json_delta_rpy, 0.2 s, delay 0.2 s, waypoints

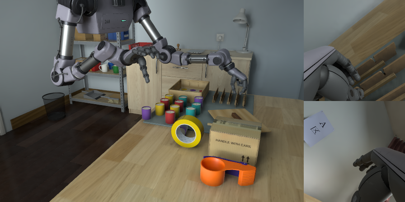R 475 -245 296, 80 -29 -53, 53 -7 84, 96, tips 15 -12 123, 26 105 124, 5 106 125, -16 106 122, -40 102 103. L 633 367 61, 0 0 -100, -98 -21 0, 16, tips 15 -32 125, 22 -62 125, 5 -62 125, -11 -40 66, -27 -37 60. Base. Camera 979 -981 496, -54 77 -35, 82 57 -2

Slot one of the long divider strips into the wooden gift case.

{"right": {"position": {"x": 0.0, "y": -0.1, "z": -0.5}, "rotation": {"roll": 0.2, "pitch": 0.4, "yaw": -0.5}}, "left": {"position": {"x": -1.0, "y": -0.6, "z": -15.7}, "rotation": {"roll": 0.1, "pitch": -0.1, "yaw": -0.1}, "grip": 0.17, "thumb": {"thumb_x": 0.1, "thumb_y": 0.2, "thumb_z": 0.0}, "index": {"index_x": -0.1, "index_y": -0.5, "index_z": 0.4}, "middle": {"middle_x": 0.0, "middle_y": -0.1, "middle_z": 0.2}, "ring": {"ring_x": 0.0, "ring_y": 0.0, "ring_z": 0.1}, "little": {"little_x": 0.0, "little_y": 0.0, "little_z": 0.1}}, "base": {"forward": 0.0, "left": -0.5, "turn_left": 0.0}}
